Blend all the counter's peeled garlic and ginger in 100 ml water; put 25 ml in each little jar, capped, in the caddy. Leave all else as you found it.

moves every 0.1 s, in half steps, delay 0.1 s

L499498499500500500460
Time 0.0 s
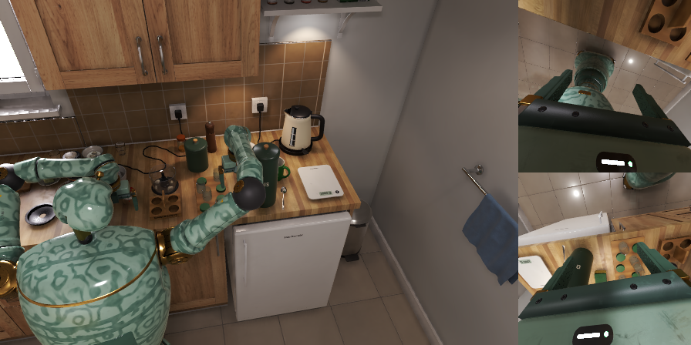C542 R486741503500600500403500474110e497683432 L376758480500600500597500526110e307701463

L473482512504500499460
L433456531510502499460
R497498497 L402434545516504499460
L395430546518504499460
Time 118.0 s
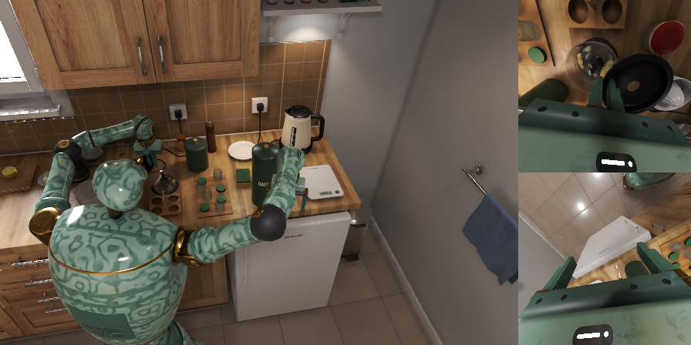C542 R529741474500600500401500517110e509682405 L389772560505600500400505502010e326719520

hold
hold
L525498500
L551496501
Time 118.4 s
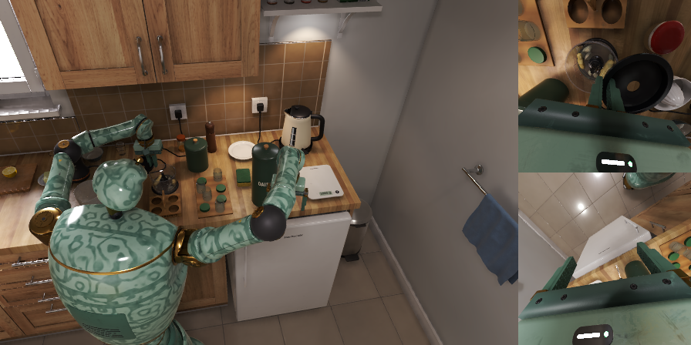C542 R529741474500600500401500517110e509682405 L390772560505600500400505501010e328719520

L566496503
L566496503500500500500
L564502503
L557508501500500500500
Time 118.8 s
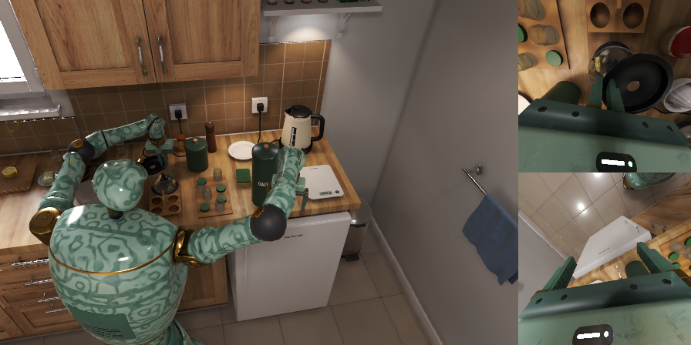C542 R529741474500600500401500517110e509682405 L404771561505600499400505501010e342719520

L540522501
L521532502
L507534502
L500524500
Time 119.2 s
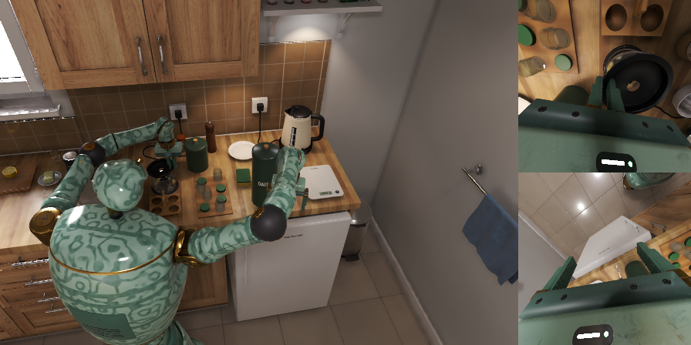C542 R529741474500600500401500517110e509682405 L409777561505600499400505502010e348723520

L493512498
L490506498
L492506500500500503500
L496510499500500508500
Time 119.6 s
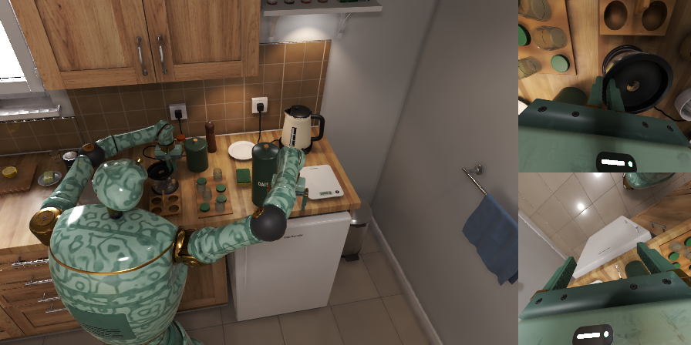C542 R529741474500600500401500517110e509682405 L408780561504600499400504502010e347724521

L500514500501500510500
L500514500500500508500
L501514499500500508500
L500514500500500508500
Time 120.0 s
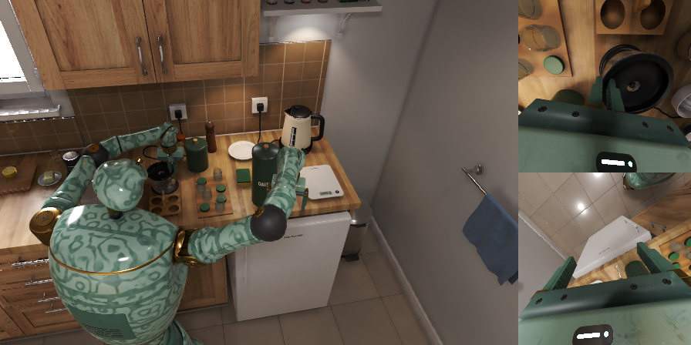C542 R529741474500600500401500517110e509682405 L408782561496600499400496502010e352724520

L500510500
hold
hold
L499498499
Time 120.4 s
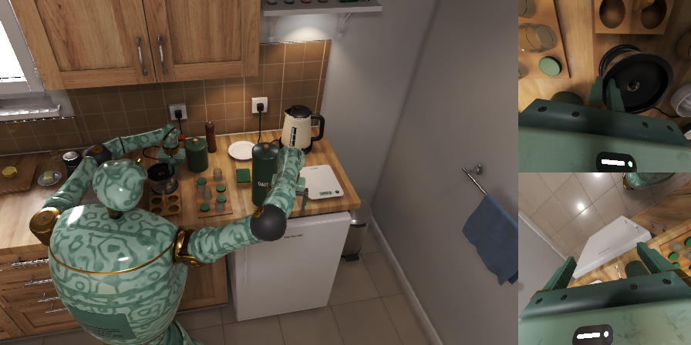C542 R529741474500600500401500517110e509682405 L408784562494600499400494502010e353725520

hold
hold
hold
hold
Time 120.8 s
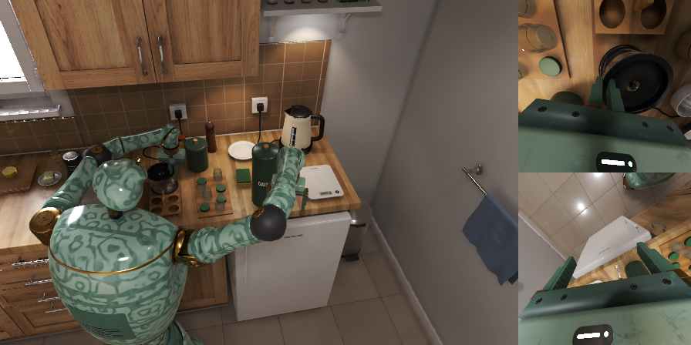C542 R529741474500600500401500517110e509682405 L408784561494600499400494502010e353725520

hold
hold
hold
hold
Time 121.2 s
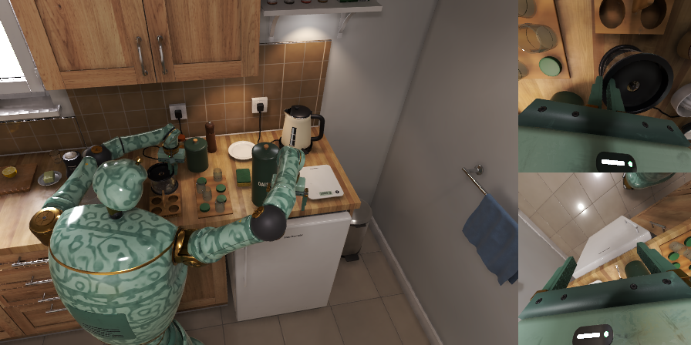C542 R529741474500600500401500517110e509682405 L408784561494600499400494502010e353725520

hold
hold
hold
hold
